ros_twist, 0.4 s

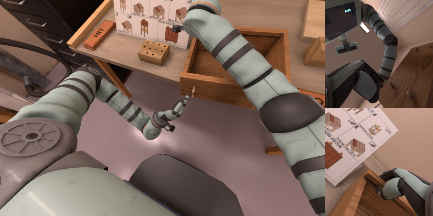R 679 126 821, 25 -1 -97, 97 -5 25, 11, tips 11 46 99, 21 68 106, 5 71 107. L 413 104 792, 94 -26 24, 34 45 -82, 0, tips 18 -37 68, 13 -47 106, 5 -37 62. Base. Head 27 50. Camera 221 37 1180, 30 29 -91, 43 -89 -14

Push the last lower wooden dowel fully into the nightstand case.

right_twist: {linear: {x: 0.000, y: 0.000, z: 0.000}, angular: {x: 0.00, y: 0.00, z: 0.00}}
right_gripper: {position: 0.000}
right_thumb: {thumb_x: 0.000, thumb_y: 0.000, thumb_z: 0.000}
right_index: {index_x: 0.000, index_y: 0.000, index_z: 0.000}
right_middle: {middle_x: 0.000, middle_y: 0.000, middle_z: 0.000}
left_twist: {linear: {x: 0.011, y: 0.002, z: 0.001}, angular: {x: 0.00, y: 0.00, z: 0.00}}
left_gripper: {position: 0.000}
left_thumb: {thumb_x: 0.000, thumb_y: 0.000, thumb_z: 0.000}
left_index: {index_x: 0.003, index_y: 0.007, index_z: -0.002}
left_middle: {middle_x: 0.000, middle_y: 0.000, middle_z: 0.000}
cmd_vel: {linear: {x: 0.000, y: 0.000}, angular: {z: 0.000}}
head: {pan: 0.00, tilt: 0.00}
